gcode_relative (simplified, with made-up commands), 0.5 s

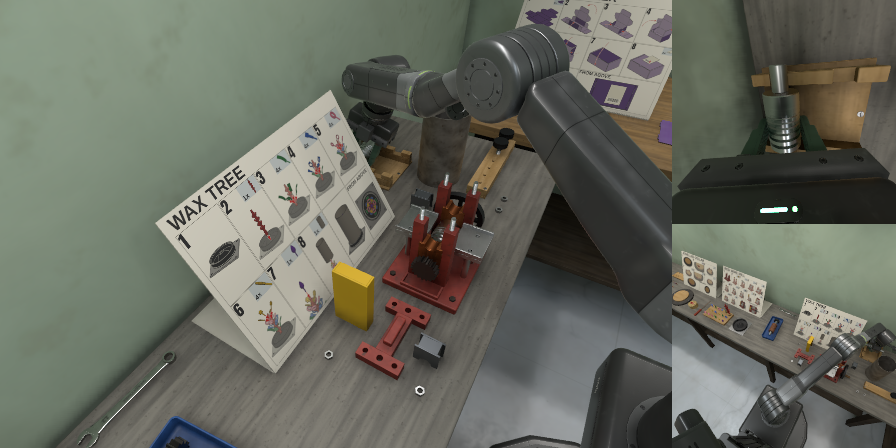R 757 -387 35, 28 1 -96, -96 0 -28, 44. Camera 327 355 626, 42 -59 -69, -84 -54 -5

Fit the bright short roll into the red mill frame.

G91 G1 X-3.8 Y0.2 Z71.7 A0.1 B0.2 C0.0 S29.6
